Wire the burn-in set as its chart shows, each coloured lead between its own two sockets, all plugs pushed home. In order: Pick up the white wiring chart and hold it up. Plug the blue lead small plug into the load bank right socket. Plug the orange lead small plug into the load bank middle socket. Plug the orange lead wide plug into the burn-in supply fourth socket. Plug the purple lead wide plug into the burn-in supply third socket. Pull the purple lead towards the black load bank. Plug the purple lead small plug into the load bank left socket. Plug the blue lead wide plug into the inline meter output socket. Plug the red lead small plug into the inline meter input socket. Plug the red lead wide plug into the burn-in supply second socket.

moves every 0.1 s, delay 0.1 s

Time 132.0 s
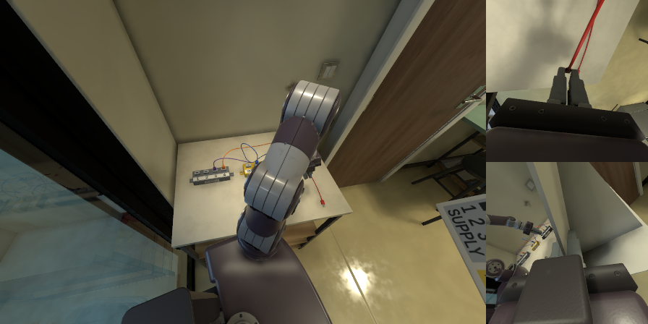C552 R646601217511522597584550479007e587550180 L567653354529596499595472514010e530545317 E570552

L452499522520493505500
L452499521519493506500
L452498521519493507500
L451499521519493509500
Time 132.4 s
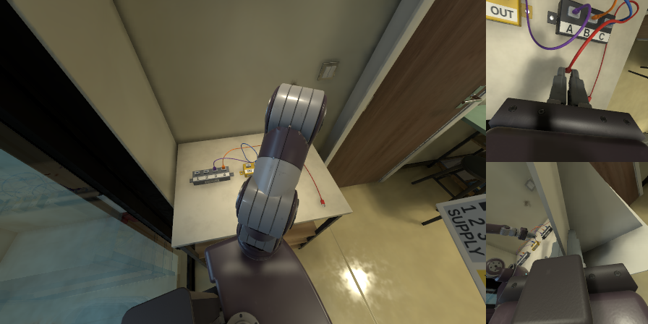C552 R646602217511522597584550479007e587550180 L547652363521594529595474517010e521542310 E570552

Re501501500 L449499521518493510500e489505492
Re501500499 L449500521517493511500e490510492
L453503517515494512500e494509502
L460506515513496513500e498507515
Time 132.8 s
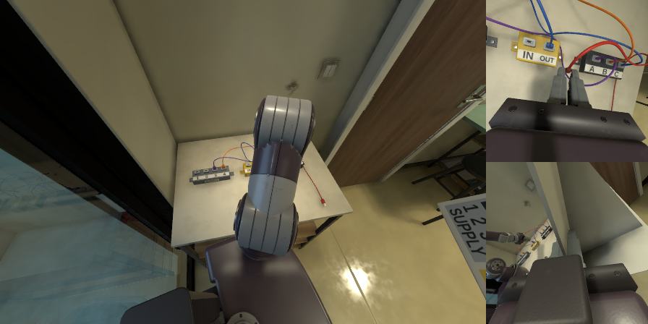C552 R646600217511522597584550479007e587548180 L526651372504585553596483520010e516543305 E570552

L468512514511499513500
L474518511510501514500
L478521508508502513500
L481520507507502512500
